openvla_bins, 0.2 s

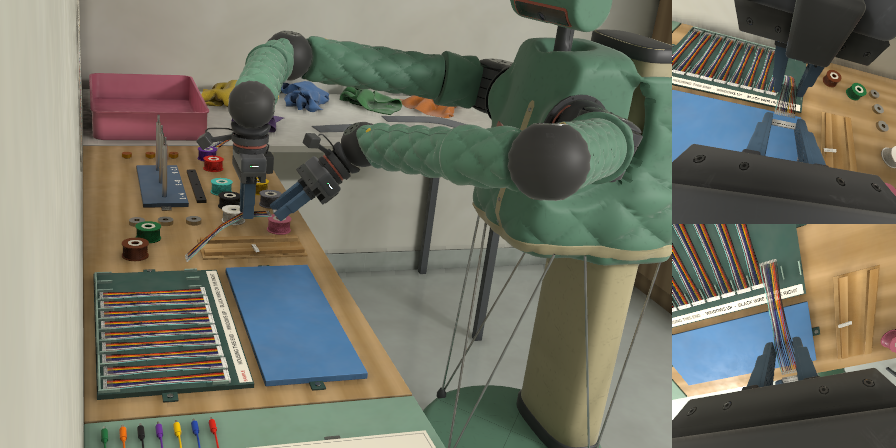R -173 -29 1641, -8 92 38, -26 -38 89, 25. L -111 -28 1660, -79 61 2, -27 -38 88, 32. Base. Camera 1545, 9 -92 -37

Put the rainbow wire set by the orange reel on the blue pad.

127 128 130 128 128 128 2 127 128 130 128 128 128 0 128 128 128
